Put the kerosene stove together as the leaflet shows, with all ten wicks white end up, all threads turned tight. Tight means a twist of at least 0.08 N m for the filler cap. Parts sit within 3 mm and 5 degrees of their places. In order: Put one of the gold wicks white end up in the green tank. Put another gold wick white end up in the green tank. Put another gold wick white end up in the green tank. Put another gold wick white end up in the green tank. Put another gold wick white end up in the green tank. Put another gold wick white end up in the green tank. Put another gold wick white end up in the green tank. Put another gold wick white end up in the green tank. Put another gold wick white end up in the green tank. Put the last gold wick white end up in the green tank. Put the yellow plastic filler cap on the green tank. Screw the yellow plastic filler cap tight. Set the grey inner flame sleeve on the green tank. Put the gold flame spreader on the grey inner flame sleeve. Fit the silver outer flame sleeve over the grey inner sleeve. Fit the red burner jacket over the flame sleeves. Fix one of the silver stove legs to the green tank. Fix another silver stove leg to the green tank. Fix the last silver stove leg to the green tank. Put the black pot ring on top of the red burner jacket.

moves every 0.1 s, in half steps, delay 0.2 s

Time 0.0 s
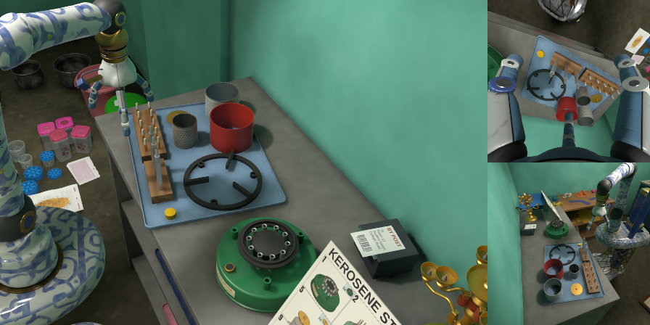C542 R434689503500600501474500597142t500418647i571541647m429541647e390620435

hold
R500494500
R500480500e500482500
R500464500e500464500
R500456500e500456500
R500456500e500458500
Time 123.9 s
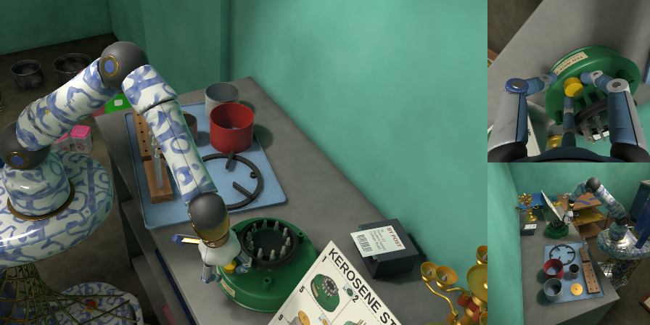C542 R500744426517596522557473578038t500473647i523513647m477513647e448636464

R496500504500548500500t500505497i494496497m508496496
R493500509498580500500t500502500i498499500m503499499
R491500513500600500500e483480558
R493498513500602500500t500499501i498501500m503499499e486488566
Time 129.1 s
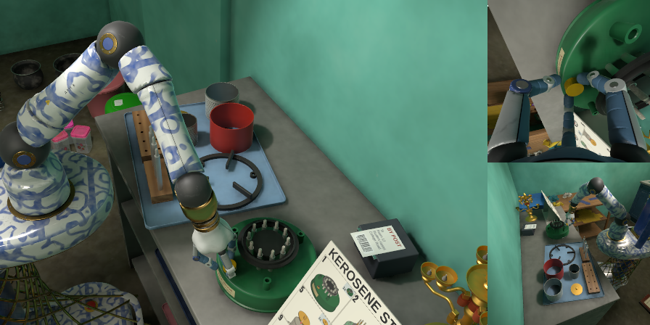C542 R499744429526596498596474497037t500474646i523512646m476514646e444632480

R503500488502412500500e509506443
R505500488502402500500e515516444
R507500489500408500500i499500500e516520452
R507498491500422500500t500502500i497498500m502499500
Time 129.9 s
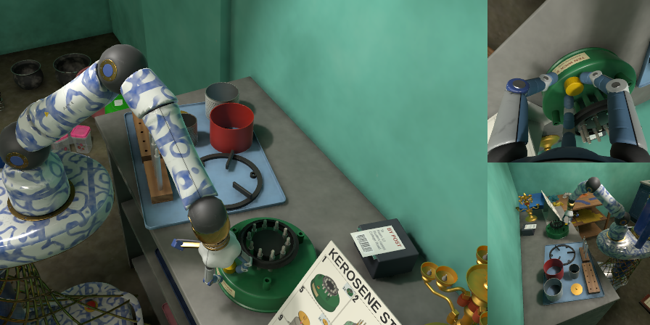C542 R501744426515597521554474580036t500474646i523513647m477514646e448636463

R493500509500582500500t500504498i493496496m507496497
R493500513500600500500t500507497i488494495m511493495e485482558
R493500513500600500500t500508497i487494495m513492494e490490565
R495498511500590500500t500505498e492496563
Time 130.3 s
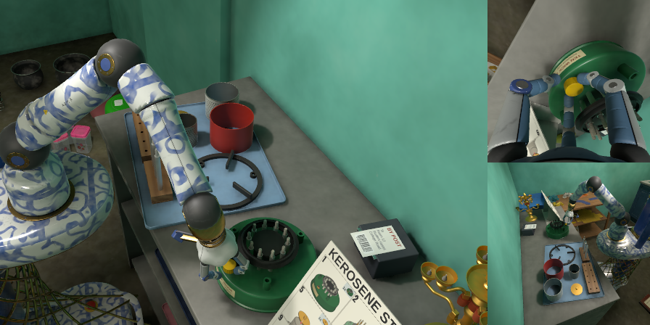C542 R500744428523596513583474549031t500478645i521510645m478513646e445633471

R497498506498562500500t500499500i493499497m509496496
R496498504498532500500t500491503i500503500m502499499
R496498500500510500500t500488503i505506501m498502500
R498498498500492500500t500490503i505506501m497502500
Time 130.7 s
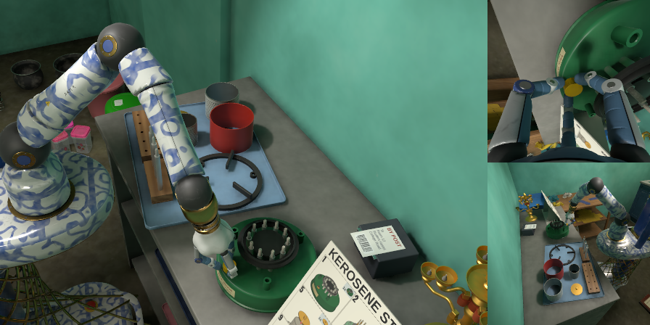C542 R499744429526596498596474496028t500481644i520509645m478513646e444633481

R501500494500462502500i505505501
R503500492500432502500i503502501
R503500488500412500500i501501500e509504443
R505498488502402500500e513512443
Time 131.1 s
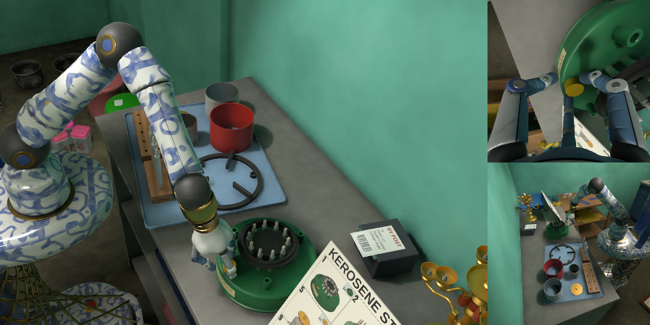C542 R499744429525597503596474513041t500472647i525515646m475514646e444632475

R507500491502408500500i499500500e515518448
R507500491502422500500t500503500i498498500m502499500e514518461
R504500496500448500500t500505500i496497500m504498500e510514477
Rt500505500i496497500
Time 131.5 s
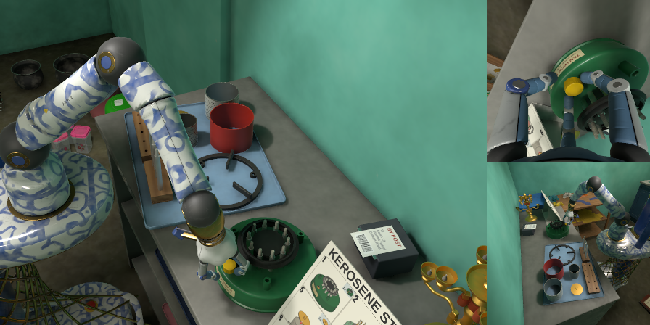C542 R500744427518597519566474571042t500471647i525515647m475514646e448636465

R498500502500518500500i496498500m504498500
R494498505500550500500t500502499i497499499m503498499
R493500509500580500500t500505498i493496497m508496497
R493500511500600500500t500501500i498500500m503498500e485482556
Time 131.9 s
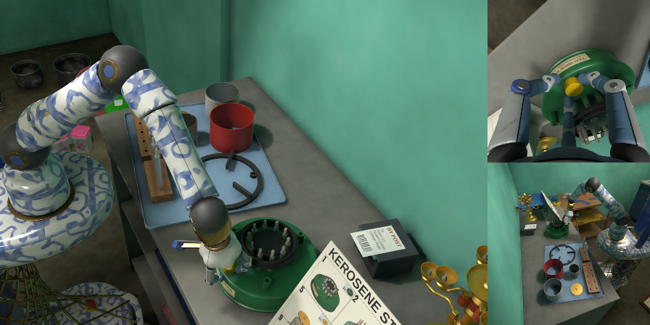C542 R500744427517597520562474574033t500477647i522512647m477513647e447635465

R493500513498602500500t500499501e488488565
R495498512498590500500t500494501i502504501m500501500e492496563
R499498508500560498500t500493500i504505500m498501499e496502545
R500500504500530500500t500494500i505505500m498501499e500504524
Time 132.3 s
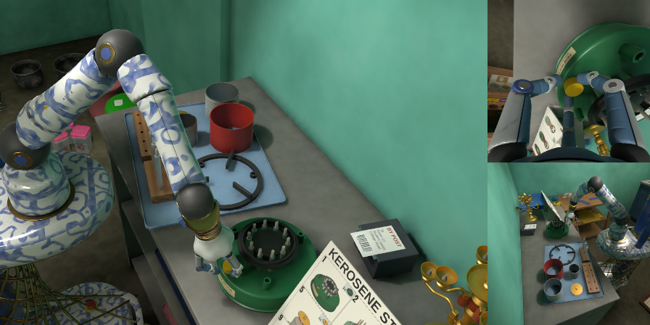C542 R499744429526597502596474508033t500477647i521512647m477513648e444632478

Ri503502500m498501499
R500500500500498500500i501500500
R500500500500496500500i500499500
hold
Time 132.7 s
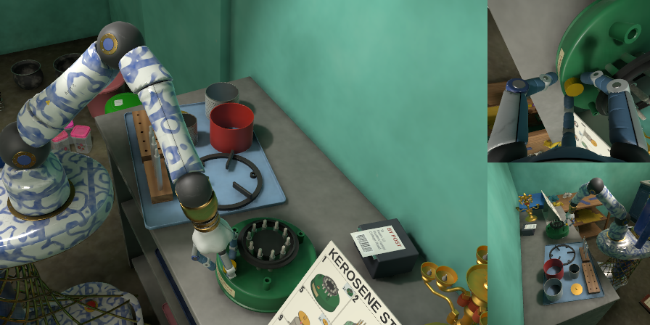C542 R499744429526597499596474496042t500471647i525516647m475515647e444633481

hold
R501498494500464500500m501500500
R501498488500428502500
R503498484500408502500e511506441
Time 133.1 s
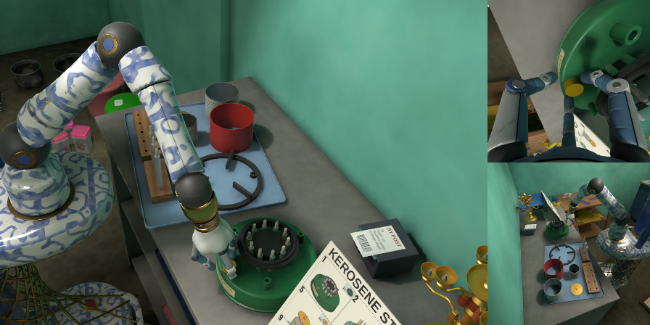C542 R499744429526597501596474507043t500471647i525515647m474515646e444633478

R505500488502402500500e515514444
R507500491502408500500e516518450
R507500491500422500500t500503500i497498500m502498500e514518461
R504500496500450500500t500505500i495497500m504497500e510514477
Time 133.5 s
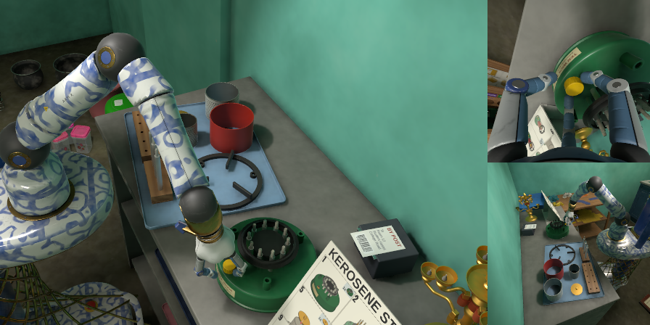C542 R500744427520597516575475561042t500471647i525515647m475515646e447635466

R502500498500480500500t500505500
R498500502500516500500t500501500i499499499m501500500
R494500505500550500500t500503498i495497497m504498498
R493498509500582498500t500506497i490495495m509495496
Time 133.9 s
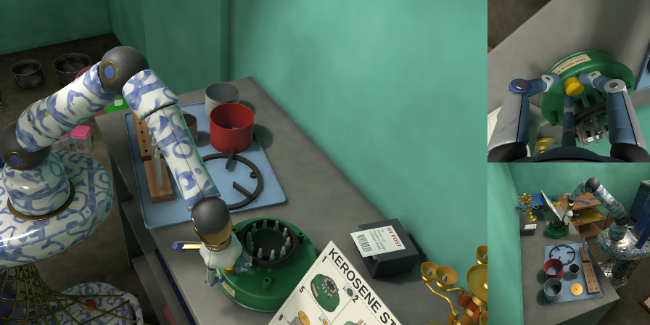C542 R501744426514597521554475581034t500476647i522513647m478513647e448636464

R493498513500600498500t500509496i486493494m513492494e485482556
R493498511500600500500
R495500511500590500500
R497498506500560500500t500498501i492499497m509496496
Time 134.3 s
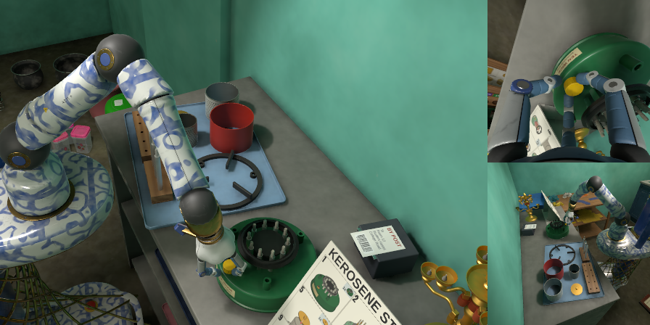C542 R500744428524597509591474534026t500483643i520508645m478512646e445633474

R498498502498530500500t500491503i500504500m502500499
Rt500487504i505506502m497503501
R498498498500494502500i505507502m496503501
R500498496500464502500i504506501
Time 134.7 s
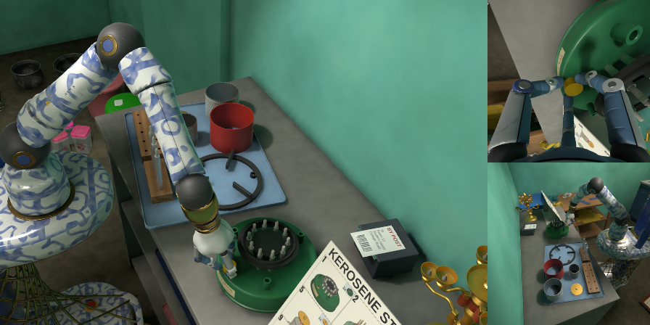C542 R499744429526597499597474497030t500479644i522509645m478512646e444633480

R501500492500434502500i502503500e506502457
R503500488502410500500i500501500e511508445
R505500488502400500500i499499500
R507500489502408500500
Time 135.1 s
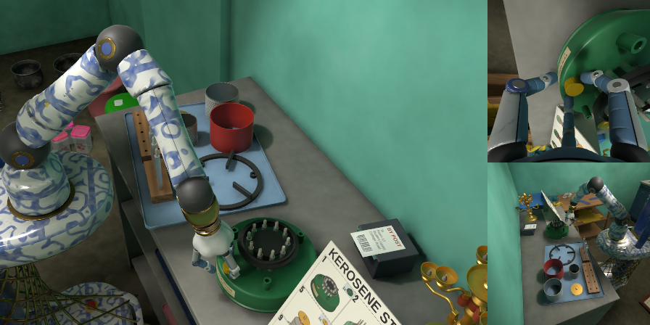C542 R499744428523597507592475530042t500471647i526515647m475515647e445633472

R507500493500422500500t500503500i498498500m503498500
R506500495500450500500t500505500i496497500m504497500
R502500498500480500500t500505500i496497500m505497500
R498500502500516500500t500502499i496498499m503498499
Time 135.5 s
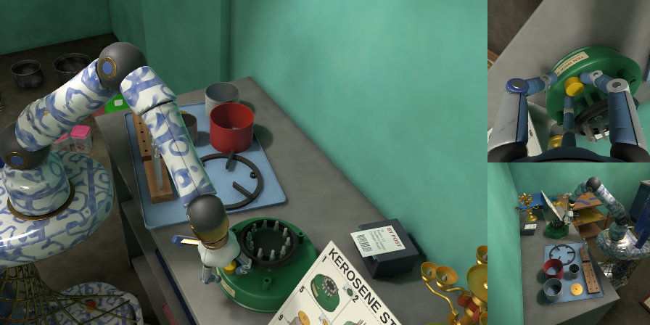C542 R501744426514597520556475579039t500473647i524514647m476514647e448636463

R495500507500550500500t500504498i492496497m507496497e492488527
R493500509500580500500t500508497i488494495m512494495
R493498511500600500500t500508497i487494494m513493494
R493498511498602500500e486488564
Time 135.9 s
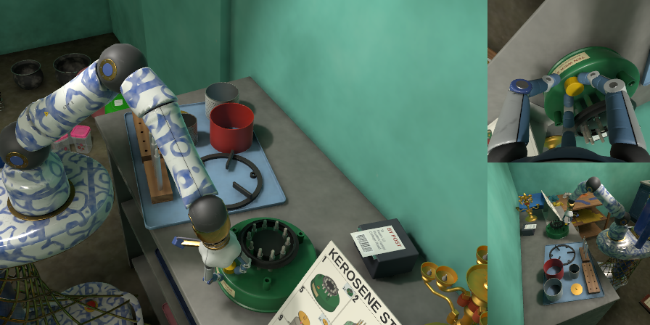C542 R500744427518597517571475566031t500478645i521511646m478512646e447634468

R495498511498590500500e492498565
R497498506500560498500t500498501i492498497m509496496e496500545
R496498502500532500500t500491503i499503500m502501499
R496498500500510502500t500487503i504506501m497504500
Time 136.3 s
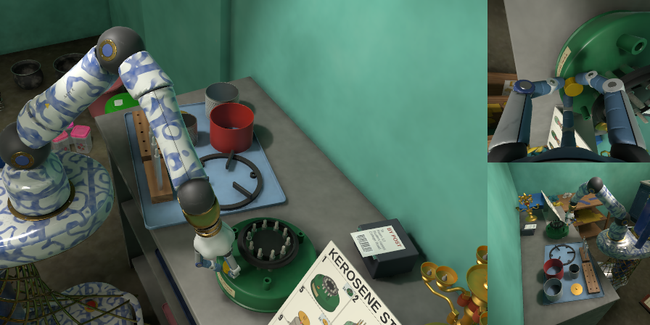C542 R500744429525597501597475505025t500485643i520509645m479511646e445633479

R498498500500492500500t500489503i504506501m496503501
R500498496500462500500m496502500
R501500492500434500500m498501500
R505500488500412500500i501500500
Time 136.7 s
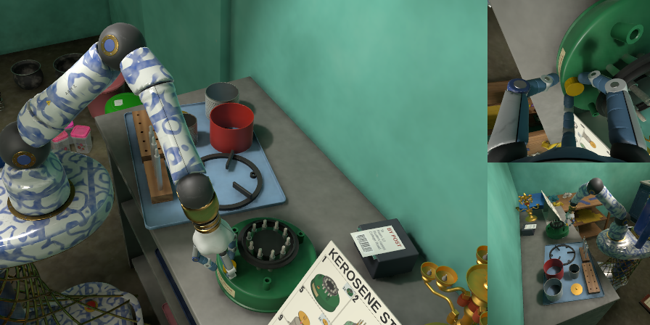C542 R499744429525597501597475503040t500472646i524514646m476514647e445633478

R507500487500402500500e515514444
R507500489500408500500e516520454
R505500491500422500500t500504500i498499500m502499500e515520463
R503498494500448500500t500506500i496498500m504498500
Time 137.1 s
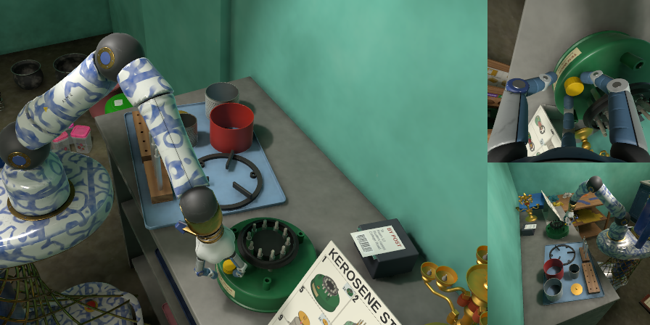C542 R500744427519597515575475562042t500471647i525514647m475515646e447635466

R502498498502474500500i496498500
Ri496498500m504498500
R500500500500498500500t500504498i496498498m504498498
Rt500507497i492495496m508495496
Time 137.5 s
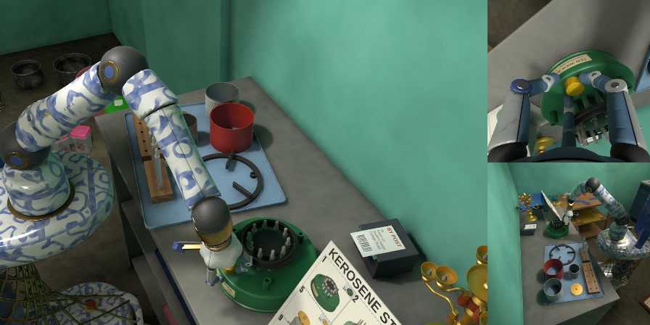C542 R501744426513597521550475583034t500476647i522513647m477513647e448637463

Rt500499500i498499500m503499500
R498500500500506500500i498499501m503499501
R496500500500528500500t500496502
R494500505500554500500i497499500m504499500
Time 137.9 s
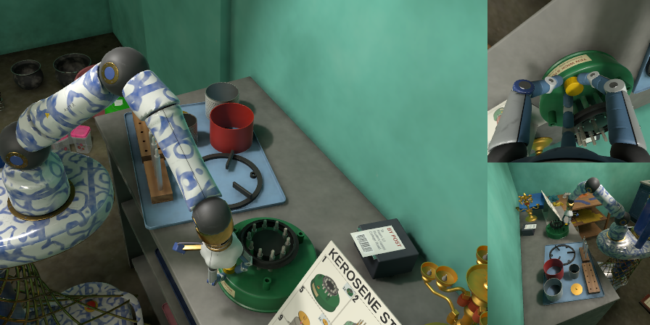C542 R501744426513597521550475583031t500479646i522512647m478512646e448637463

R493500509500582500500i496500499m504499499
R493500511500600500500i496500499m504498499e487484555
R493500513500600500500m505498499e492492565
R497500512498590500500t500498500i497502499m503499498
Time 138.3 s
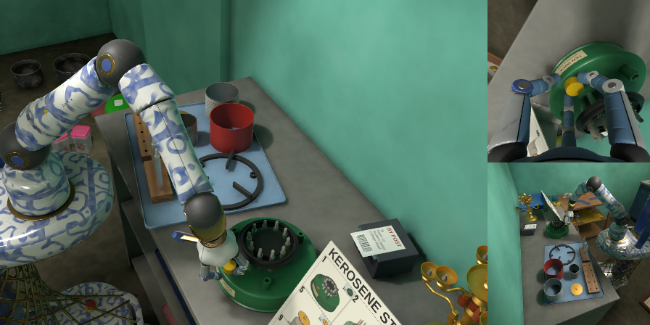C542 R500744427521597513583475550032t500477647i522511647m478513648e445633471

R499500508498562500500t500494500i501504499m499501498
R500498504500532500500i502505499
Ri502505499m499501498
R500500498500492502500i502503499m499501499
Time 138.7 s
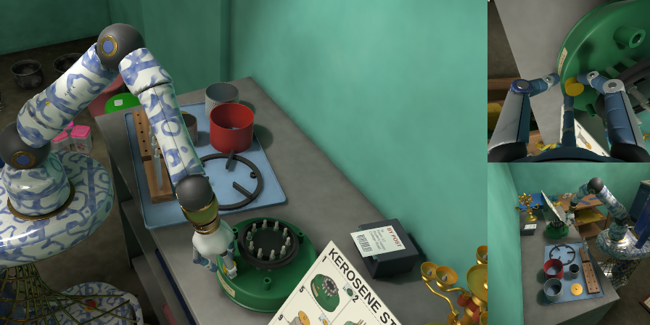C542 R499744429525597499597475498037t500473647i522513647m477513647e444633480

R500500496500462502500i502501500m498501501
R501500492500432500500i501499501m498501501
R505500488500412500500i501498501e509504445
R505500488500402500500e515514446
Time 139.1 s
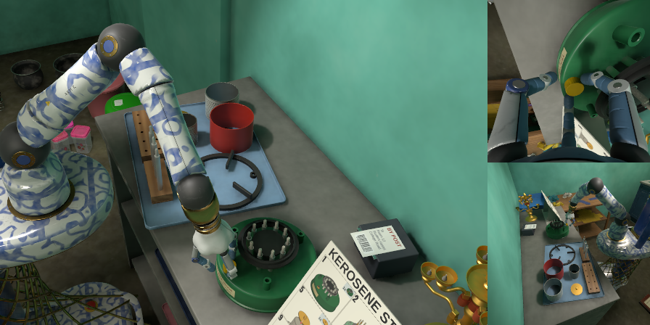C542 R499744429524597503596476514042t500471647i525516646m476514646e445633475

R507500489502408500500e514518451
R505500491502422500500t500504500i497498500m502499500e512518461
R504498496500448500500t500506500i495497500m504497500
R502500500
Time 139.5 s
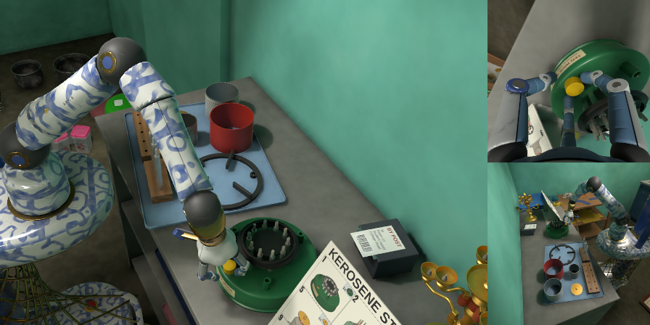C542 R500744426517597518565476571042t500471647i525514647m475515646e448636465

R498500502500518500500t500502499i498499499m502499499
R494500505500550500500t500504498i494497497m506497498
R493500507500580500500t500501500i498499500m503499500
R493500511500600500500i498500500m503498500e487484553
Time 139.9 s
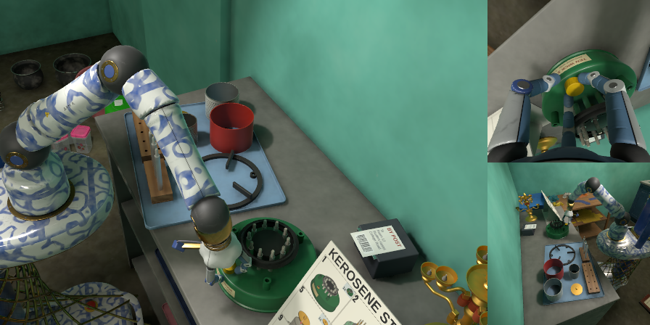C542 R500744426516597519562476575033t500477646i522512647m478513646e447635465

R495498512500602500500i497501500m503498500e490490563
R497500512498590500500t500496500i500503500m501500500e494498561
R499500508498560500500t500494500i503505500m498502500e496502545
R500500504500530500500m497502499e498502524
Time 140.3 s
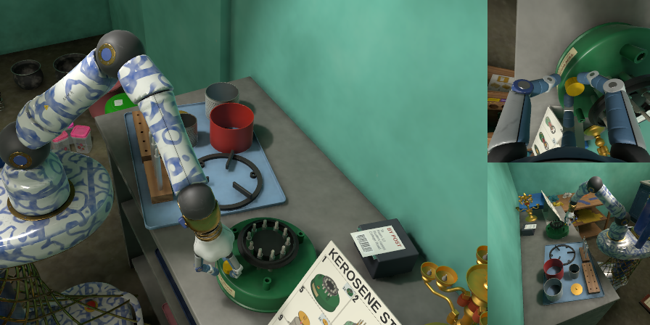C542 R499744428524597504596476516032t500477647i522511647m478512647e445633477

R500500500t500497500i503504500m497502499
R500500498500494500500i501500500
R500500496500464500500
R501500492500434500500
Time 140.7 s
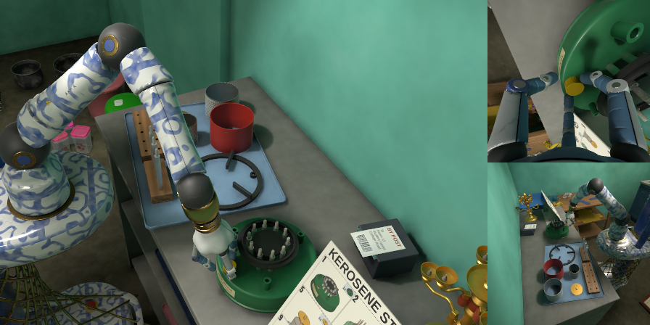C542 R499744429524597499597476497042t500471647i525516647m475514646e445633480

R505498488500412500500e509504445
R505498488500400502500e513514447
R505500489500406502500e516518452
R505500491502422500500t500503500i497498500m502499500e512518461
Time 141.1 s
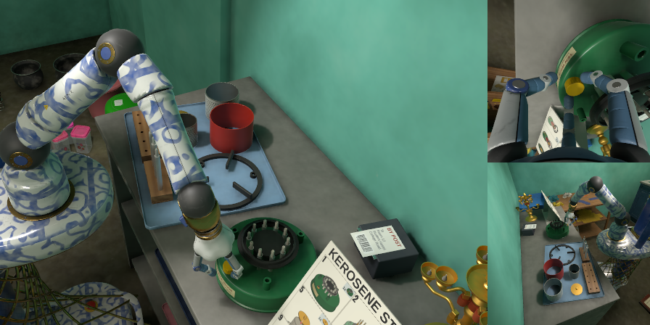C542 R500744427521597511585476546042t500471647i525515647m475515646e446634469

R506500495502450500500t500505500i495497500m504498500
R502500500500480500500t500505500
R498500502500516498500m504497500
R494500505500550498500t500502499i496498498m502498499
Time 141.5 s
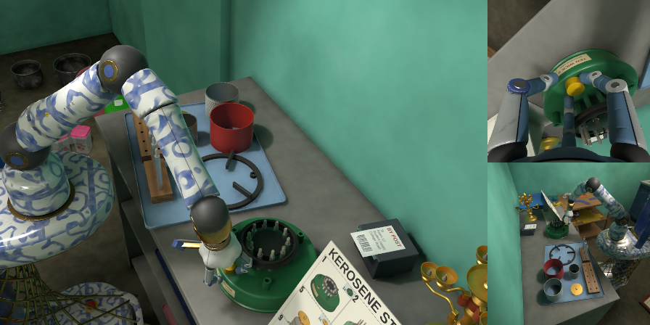C542 R501744426513597520554476581036t500475647i523513647m477514646e448637464

R493500509500582500500t500504498i492496496m507496497
R493500511500600500500t500508497i488494495m511494495e489484557
R495498511500600500500t500507497i487494495m512493495
R497498510498590500500t500505498i487495495m512494495
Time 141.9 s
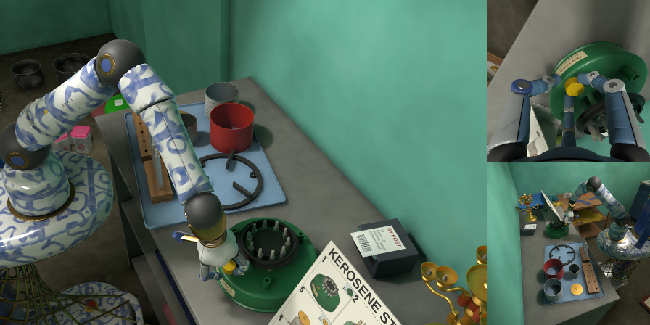C542 R500744427521597513583476550030t500479645i521510646m478512646e446633471

R497498506498562500500t500499500i491499497m508496497
R496498502500532500500t500491502i499503499m501500499
R498498500t500487504i504506501m497503501
R500500498500498502500t500489503i505507501m496503501
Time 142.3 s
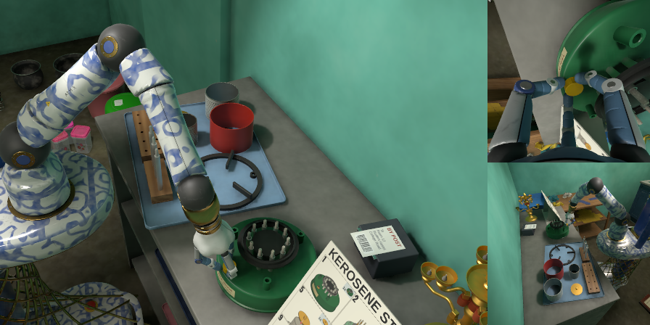C542 R499744429525597499597475498025t500484643i520508646m478511646e445633480

R500500500i503506501m496503501
Rm498502500
Ri500501500
hold
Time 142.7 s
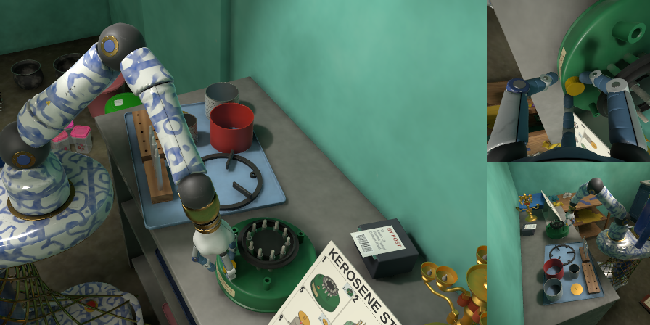C542 R499744429524597499597476497042t500471647i525515647m475514647e445633480

R500500498500494500500i500499500
R502500496500466500500
R503500492500432500500e504500457
R505500488502410500500e509506447
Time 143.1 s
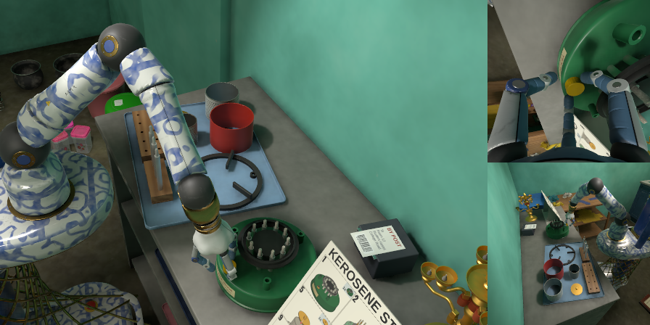C542 R499744429524597502597476508042t500471647i525515647m475515647e445633477

R505500489502402500500e511512443
R505498489502408500500e512516451
R507498491500422500500t500503500i497499500m502498500
R506500495500448500500t500506500i495498500m504497500
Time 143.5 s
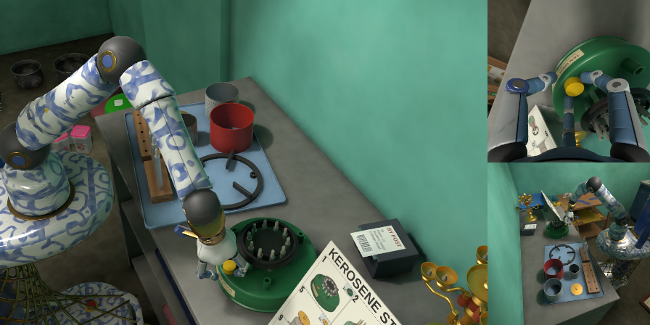C542 R500744427517597517570476567042t500471647i525514647m475515647e447635466

Ri495497500
R496500502500518500500t500501500i499499500m501500500
R494500505500550500500t500502498i495497497m504498498
R493500509500580500500t500506497i491495496m509495496
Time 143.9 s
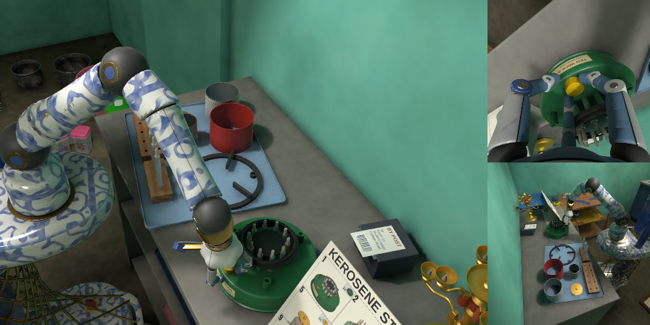C542 R500744426514597519557476578034t500476647i522513647m477513647e448636464

R493498511500600500500t500509496i487493494m513493494e487484555
R495498512498602500500m512493495e490490565
R497498510498590500500e494496561
R497498506500560500500e496500543
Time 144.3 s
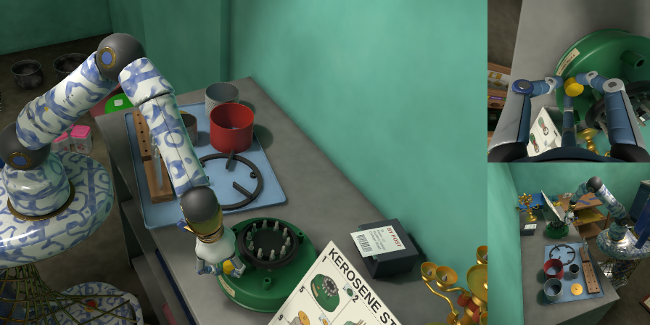C542 R500745428523597506594476525025t500484643i520508645m478511646e445634474

R498498502500532500500m512495495
R498498500
hold
Rt500499500i489499496m511495495
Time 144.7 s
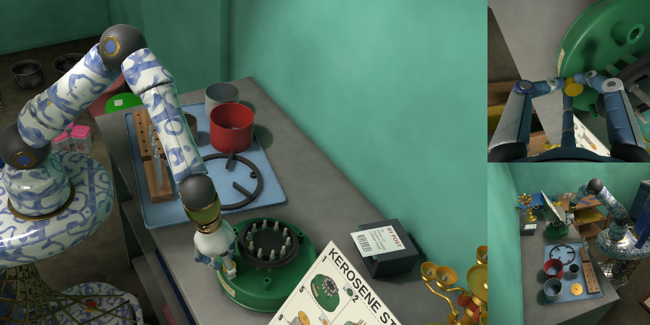C542 R499745429524597499597476496024t500485642i520507645m479511646e445634480

hold
R500500500500500500500i490499496
hold
R498498500
Rm510496496
R500500500500500500500
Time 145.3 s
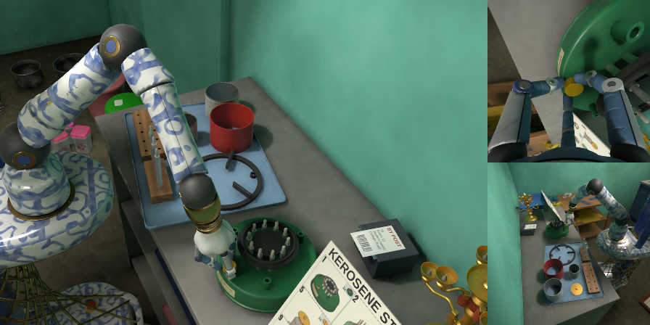C542 R499745429524597499597476495024t500484642i520507645m479510645e445634480

hold
Rt500500501
hold
Ri490498497
R498498500500498500500t500498501i492499498m509497497
R498498498500494500500t500493502i498502500m503500499
R498496496500474500500t500488503i504506501m498504500
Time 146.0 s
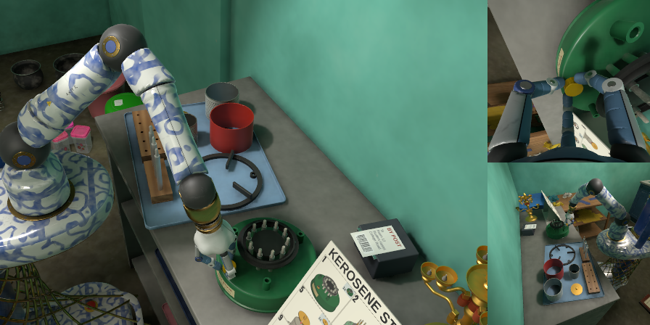C542 R499745429524597499597476496025t500484643i521507645m479510646e445634480

R497496492500448500500t500488503i505507501m496504501
R499496490500424500500t500492502i504507501m497505501
R503498488500406500500m498503501e509508447
R507500489500404500500i501501500m499501500e514516451
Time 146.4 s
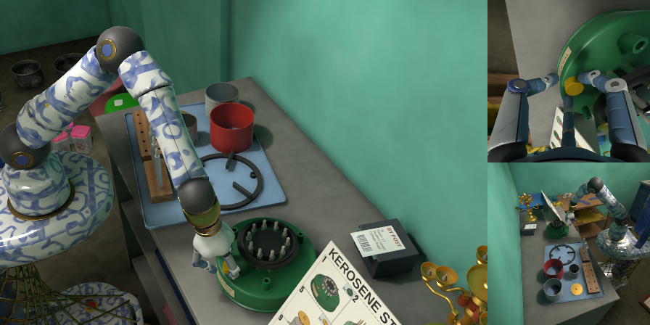C542 R499744428522597507592477531040t500472646i525513646m476514646e445633473

R507500491502414500500m500499500e514518457
R505500493502438500500t500505500i496497500m504497500
R502500498500466500500i496498500
R498500500500502500500t500505500i496498500m504497500
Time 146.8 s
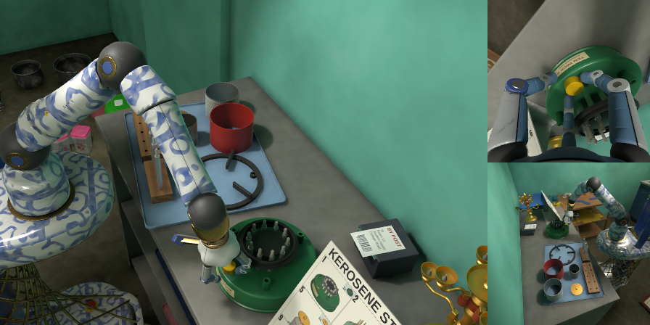C542 R500744426513597520555476580038t500473647i524514647m477513647e448636464

R496498502500538500500t500501499m502499499
R495498507500570500500t500503499i494497498m507496497
R493500513500594500500t500507497i489494495m512494495e487482551
R493500513498602500500t500509497i487494494m514493494e490488563
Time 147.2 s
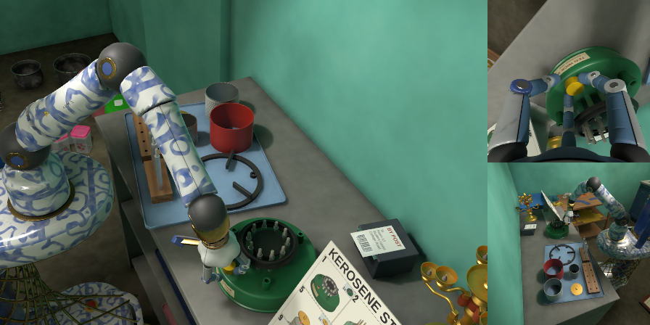C542 R500744427519597514579476556031t500477646i522511646m479512646e446634467

R495498512498596500500e492496563
R497498508500574500500t500503499e495500551
R499498506500544500500t500492503i500504502m501501500
R500500502500518500500i501506503m501501501
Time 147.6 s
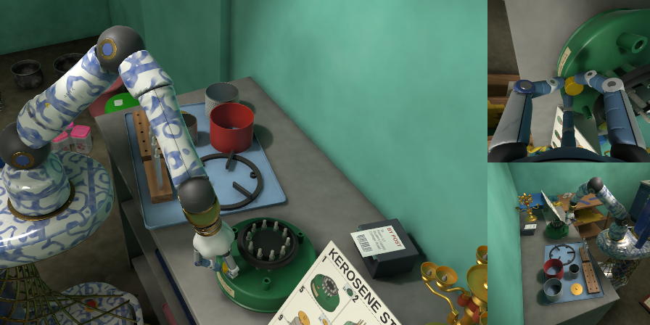C542 R499744429524597501597476502023t500485643i520505644m479511646e445633479

R500500500500506500500i501506503
R500500500t500498501i499506502m503499500
Ri498506501m503498500
Rt500499501i498506500m502498499
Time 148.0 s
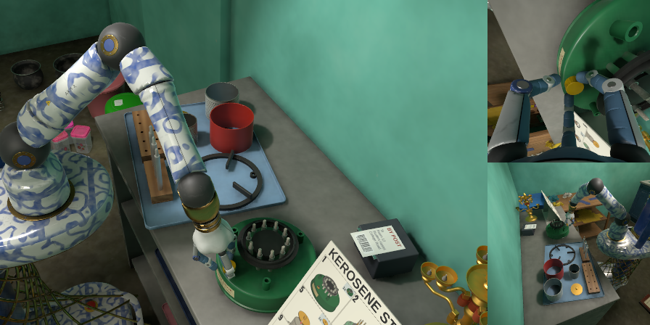C542 R499744429524597498597476494033t500477646i523510648m478513648e445633481

R500500500500498500500t500494500i502507499m498501499
R500500500500494500500i503506498m497501498
R500500498500474500500t500496500
R501502494500448500500i503502499
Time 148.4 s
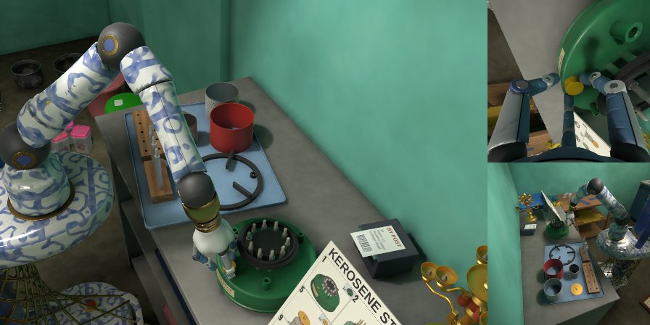C542 R499744429524597499597476496039t500472646i523517647m477514647e444633480

R503502488500422500500i501498500m499501500e508502451
R505500488500404500500i500496500
R505500488500404500500
R505500489500414500500t500501500i501499500
